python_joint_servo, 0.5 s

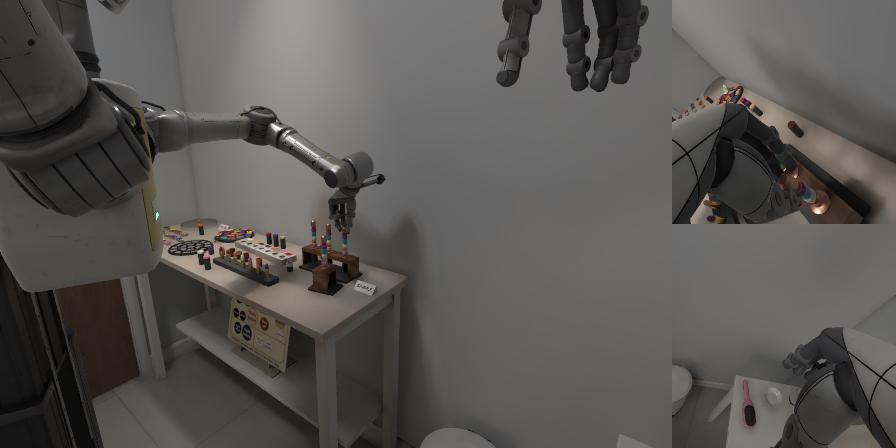R joints 26 126 -6 120 111 -59 34, 500 -455 1337, 0 0 -100, 100 0 0, 104, tips 9 -10 133, 25 112 135, 7 113 135, -11 113 131. L joints 82 52 -95 102 75 -100 161, 648 299 971, 1 -1 -100, 6 -100 1, 18, tips 16 -33 134, 26 -68 135, 6 -67 135, -11 -43 69. Torso joints 782. Base. Camera 169 -697 1298, 39 88 -27, 91 -42 -2
right.servo_j([0.446, 2.194, -0.097, 2.094, 1.939, -1.028, 0.586])
right.gripper.move(0.104)
right.move_thumb(0.009, -0.010, 0.133)
right.move_index(0.025, 0.112, 0.135)
right.move_middle(0.007, 0.113, 0.135)
right.move_ring(-0.011, 0.113, 0.131)
left.servo_j([1.428, 0.913, -1.655, 1.778, 1.317, -1.752, 2.808])
left.gripper.move(0.018)
left.move_thumb(0.016, -0.033, 0.134)
left.move_index(0.026, -0.068, 0.135)
left.move_middle(0.006, -0.067, 0.135)
left.move_ring(-0.011, -0.043, 0.069)
torso.move(0.782)
base.move(0.000, 0.000, 0.000)

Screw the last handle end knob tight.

right.servo_j([0.452, 2.194, -0.106, 2.098, 1.937, -1.024, 0.587])
left.servo_j([1.465, 0.875, -1.690, 1.704, 1.432, -1.761, 2.895])
left.gripper.move(0.000)
left.move_thumb(0.018, -0.053, 0.128)
left.move_index(0.024, -0.059, 0.133)
left.move_middle(0.006, -0.056, 0.132)
left.move_ring(-0.011, -0.043, 0.068)
torso.move(0.784)
